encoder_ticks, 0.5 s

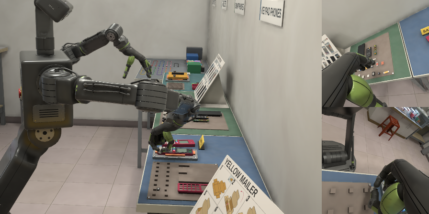R joints 91 40 -108 89 130 -72 -94, 420 -145 930, -1 0 -100, -64 76 0, 0, tips 17 35 106, 19 56 107, 7 44 65, -10 42 57, -22 41 52. L joints 85 71 -58 120 75 -90 45, 448 305 1144, 0 0 -100, -100 0 0, 96, tips 15 12 123, 21 -106 124, 4 -106 125, -13 -107 122, -28 -104 102. Torso joints 454. Base. Camera -83 -1639 1505, 31 92 -24, 95 -31 3
3086,2505,821,3056,3531,1229,976,0,17,35,106,19,56,107,7,44,65,-10,42,57,-22,41,52,3020,2853,1393,3410,2903,1025,2561,96,15,12,123,21,-106,124,4,-106,125,-13,-107,122,-28,-104,102,454,0,0,2048

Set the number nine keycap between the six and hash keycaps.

3044,2189,844,2729,3507,984,662,0,18,39,104,19,52,105,7,44,65,-11,42,57,-21,41,53,3019,2853,1392,3413,2902,1025,2565,96,15,12,123,21,-106,124,4,-106,125,-13,-107,122,-28,-104,102,455,0,0,2048
